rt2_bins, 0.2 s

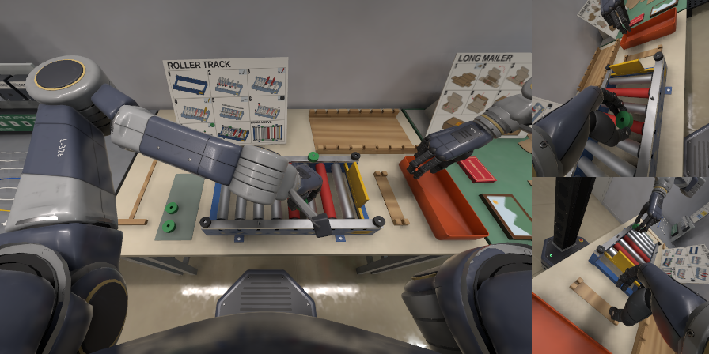R 396 -432 153, 0 0 -100, -18 98 0, 40, tips 14 19 124, 23 74 125, 6 74 126, -10 40 66, -21 39 60. L 311 -88 144, 0 0 -100, -65 76 0, 27, tips 15 -25 124, 24 -67 125, 6 -66 125, -10 -43 56, -22 -42 51. Base. Head 0 56. Camera 104 -2 561, 56 0 -83, 0 -100 0

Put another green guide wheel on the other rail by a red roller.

0 128 128 128 128 128 128 148 128 128 128 128 128 128 128 128 128 128 128 128 128 128 128 115 96 125 128 128 128 223 128 128 128 128 128 128 128 128 128 128 128 128 128 128 128 128 128 128 128 128
